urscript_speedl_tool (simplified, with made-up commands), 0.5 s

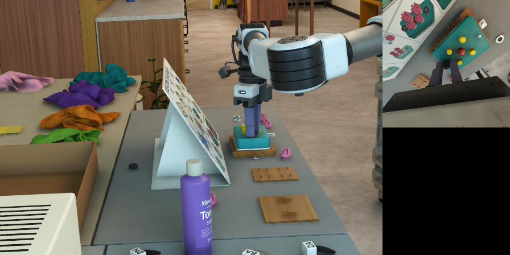R 130 435 1403, 0 100 0, 50 0 87, 19. Base. Camera 497, -1 29 96, 100 4 0

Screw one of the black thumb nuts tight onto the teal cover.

speedl(in_tool([0.000, 0.001, 0.000, -0.01, 0.00, 1.96]), a=5)
rq_move(232)
set_base([0.000, 0.000, 0.000])
